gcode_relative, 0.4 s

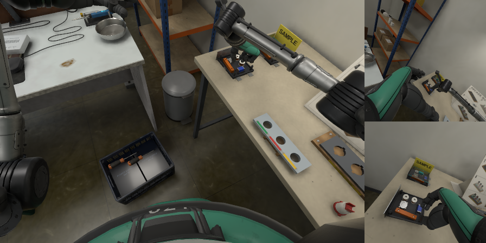R 605 -294 78, 20 1 -98, 12 -99 2, 18, tips 15 31 125, 24 64 126, 7 64 125, -10 41 66, -22 39 59. L 517 42 337, -20 -91 -36, -98 19 7, 96, tips 15 12 123, 21 -106 124, 4 -106 125, -13 -107 122, -28 -104 102. Base. Camera 106 -10 522, 50 -8 -86, -14 -99 1

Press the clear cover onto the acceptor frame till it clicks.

T1 G91 G1 X-29.8 Y-3.2 Z8.7 A0.8 B-3.8 C10.6 S22.7
